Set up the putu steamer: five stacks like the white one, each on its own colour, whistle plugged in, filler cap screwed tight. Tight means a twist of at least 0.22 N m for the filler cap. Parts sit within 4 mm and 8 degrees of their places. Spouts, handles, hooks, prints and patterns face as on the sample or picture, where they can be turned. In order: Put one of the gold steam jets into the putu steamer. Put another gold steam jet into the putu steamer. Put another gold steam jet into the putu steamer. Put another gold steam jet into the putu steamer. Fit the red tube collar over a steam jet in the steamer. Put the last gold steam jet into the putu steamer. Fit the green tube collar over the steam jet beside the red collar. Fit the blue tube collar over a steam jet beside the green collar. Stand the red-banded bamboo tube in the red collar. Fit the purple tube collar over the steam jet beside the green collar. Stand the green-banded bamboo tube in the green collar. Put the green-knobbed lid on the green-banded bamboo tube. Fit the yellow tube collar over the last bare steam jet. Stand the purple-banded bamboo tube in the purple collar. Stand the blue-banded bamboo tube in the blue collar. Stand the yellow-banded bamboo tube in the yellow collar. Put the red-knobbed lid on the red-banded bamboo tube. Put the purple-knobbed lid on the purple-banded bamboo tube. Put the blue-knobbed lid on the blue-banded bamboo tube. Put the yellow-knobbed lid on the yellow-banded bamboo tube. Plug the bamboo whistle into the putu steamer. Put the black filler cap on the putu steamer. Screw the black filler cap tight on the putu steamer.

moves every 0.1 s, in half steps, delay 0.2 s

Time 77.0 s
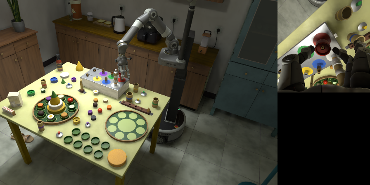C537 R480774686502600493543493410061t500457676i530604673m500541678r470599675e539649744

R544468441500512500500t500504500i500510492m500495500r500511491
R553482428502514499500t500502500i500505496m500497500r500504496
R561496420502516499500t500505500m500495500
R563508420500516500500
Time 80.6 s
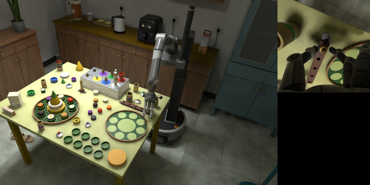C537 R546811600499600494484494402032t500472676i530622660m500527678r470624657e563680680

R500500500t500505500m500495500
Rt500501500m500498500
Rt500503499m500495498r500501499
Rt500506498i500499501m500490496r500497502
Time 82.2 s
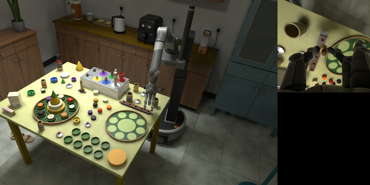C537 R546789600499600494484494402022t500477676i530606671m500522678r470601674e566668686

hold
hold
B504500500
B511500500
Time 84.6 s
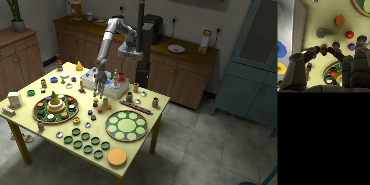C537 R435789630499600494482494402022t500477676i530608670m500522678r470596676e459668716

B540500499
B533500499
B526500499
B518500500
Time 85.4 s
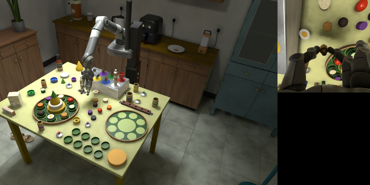C537 R409789638499600494481494402022t500477676i530608670m500522678r470596676e431668724

R500500500 B525501536
B534501548
B541502558
R501498502 B546503566
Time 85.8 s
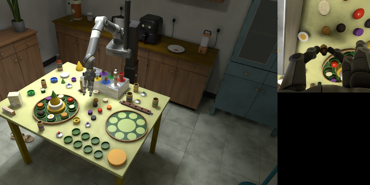C537 R415789634500600494490494401022t500477676i530608670m500522678r470596676e429668722

B550503570
R502500499 B551503570
B550503571
B548503568
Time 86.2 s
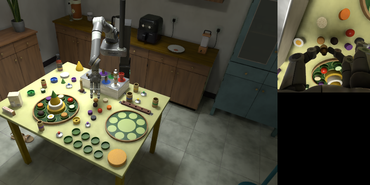C537 R428789627501600494510494401022t500477676i530608670m500522678r470596676e424668717

B543503561
B537502552
R498498501 B529501540
B521501528
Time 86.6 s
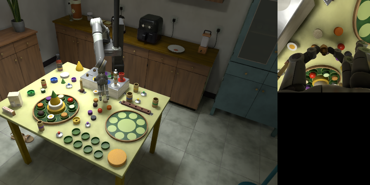C537 R443789622502600494530494405022t500477676i530608670m500522678r470596676e421668709

B511501516
R500498500
R498498501
hold
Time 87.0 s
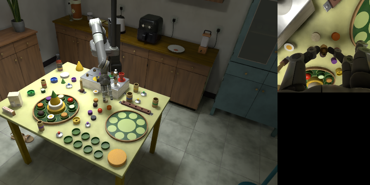C537 R447789621502600495537494407022t500477676i530608670m500522678r470596676e419668706

hold
hold
hold
R496494511
R489488525
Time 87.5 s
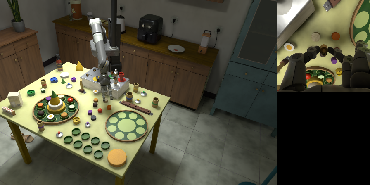C537 R447789621502600494537494407022t500477676i530608670m500522678r470596676e419668706

R481480541
R477476556500502500500
R470472570
R466468581503502501500
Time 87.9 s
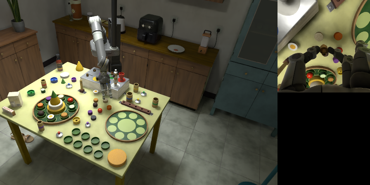C537 R445786626502600494537494407022t500477676i530608670m500522678r470596676e417663709

R461466585
R462468587
R462472587503502501500
R462474587
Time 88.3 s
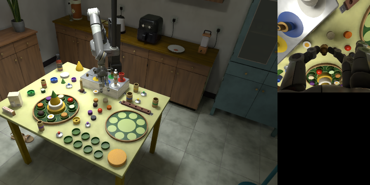C537 R438780643502600494536494407022t500477676i530608670m500522678r470596676e413649721

R463478589503502501500
R463482589
R462488587503502503500
R465496583
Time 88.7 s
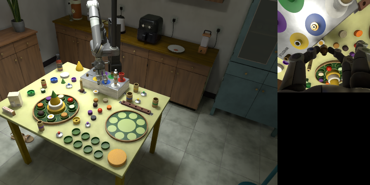C537 R429774663502600494535494406022t500477676i530608670m500522678r470596676e409638737

R472508569t500510497m500488497r500499500
R477516552
R485522531
R494522516
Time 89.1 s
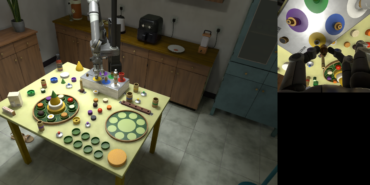C537 R422773681500600495534495406022t500477676i530608670m500522678r470596676e408631749

R499512507
R499502503
R500498500500502500500
R500500500
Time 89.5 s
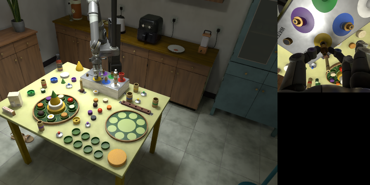C537 R420778685500600496534496406022t500478676i530608670m500523679r470595676e407631749

R500500500
R500500500
R499508503496500500500
R498518505493500499500
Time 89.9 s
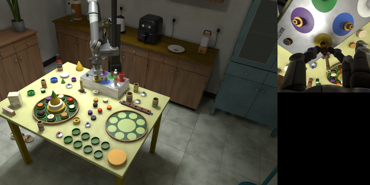C537 R420778685500600496533496406022t500478676i530608670m500523679r470595676e407631749

R499518503
R498514501
R500512500t500508497m500486495r500499500
R501512502
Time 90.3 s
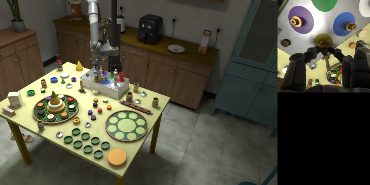C537 R419781686501600493533493406022t500478676i530608670m500523679r470595676e407632748

R500510500
R500510500
R500512500
R500512500
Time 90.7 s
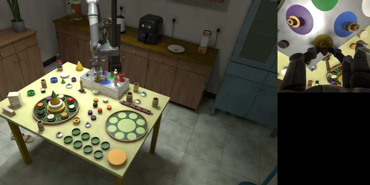C537 R419783686501600493533493406022t500478676i530608670m500523679r470594676e407633746

R500506500
hold
hold
Rt500504499m500493498
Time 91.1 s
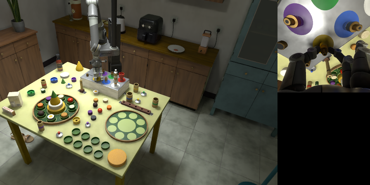C537 R419785686501600493533493406022t500478676i530608670m500523678r470594676e407634744

R501500502t500500501m500499500
Rt500498500m500501500
R498498501t500497500m500502500
R493486499t500496500m500503500
R485474496498500501500t500501500m500499500
R465468489t500492500i500505497m500507500r500509496
R443468484499500503500t500484500i500509494m500515500r500516491
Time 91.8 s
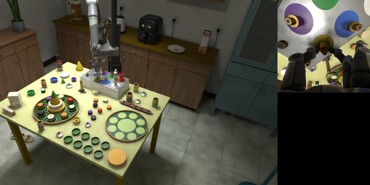C537 R419784686501600493533493406028t500475676i530608670m500525679r470594676e407633745

R421472476500500504500t500476500m500523500r500517491
R408480471499502507500t500480499i500506495m500518499r500516490
R403488469499502507500i500509492r500513491
R401494470498502505500t500493500i500508493r500511491
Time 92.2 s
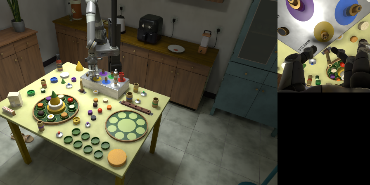C537 R407777682499600491533492406054t500462676i530614666m500539679r470608669e403631750

R399500470498502505500t500497500
R399504470499502507500i500503497r500505496
R404508471499502507500e473518475
R404510471497502508500e473520475
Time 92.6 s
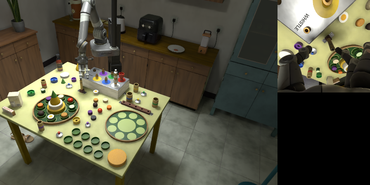C537 R385776675495599490532493406077t500449676i530623658m500549678r470622659e396633748

R404512471e466524473
R402514471498500505500e462526473
R401516470497502508500e462530473
R403518469497502508500
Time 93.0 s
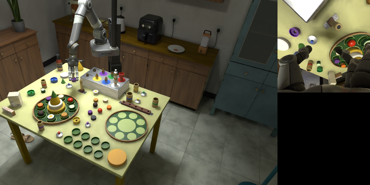C537 R363778669491599490532493405078t500449676i530624657m500549678r470625657e389638742

R404518471497502508500
R402520471
R404522471498500505500
R404524471497500508500
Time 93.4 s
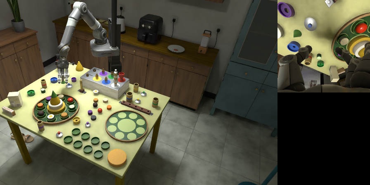C537 R341782662486598489531494405078t500449676i530624657m500549678r470625657e379646736

R406524470497502508500
R408524471497502508500
R405524472497502508500
R404526471
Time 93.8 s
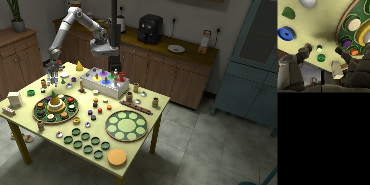C537 R319787655482598488530494405078t500449676i530624657m500549678r470625657e369657730

R404526471496500506500
R406528470497502508500
R408528471497502508500
R411530472497500508500
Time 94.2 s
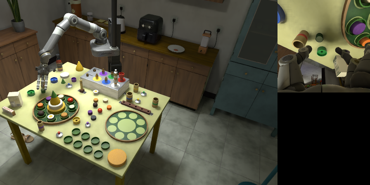C537 R297793649478597487530494405078t500449676i530624657m500549678r470625657e359670725

R423530475
R441530480498502505500
R464528488
R486526493
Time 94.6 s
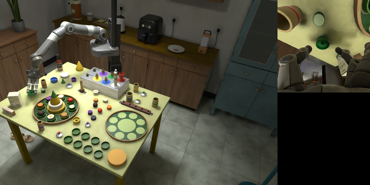C537 R278800643474596487529495404078t500449676i530624657m500549678r470625657e351688721

R497514497
R500504500
hold
hold
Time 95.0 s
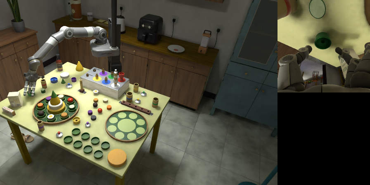C537 R273805641472595486528495404078t500449676i530624657m500549678r470625657e349697720

hold
hold
R500510500
R500522500t500501500m500499500
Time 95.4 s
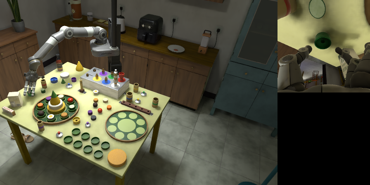C537 R273805641472595486528494404078t500449676i530624657m500549678r470625657e349696720

R501534502t500504500i500499502m500494500r500499501
R501538502i500501500m500497500r500499500
R501534502t500505500m500495500
R500522500t500505500m500495500r500501499
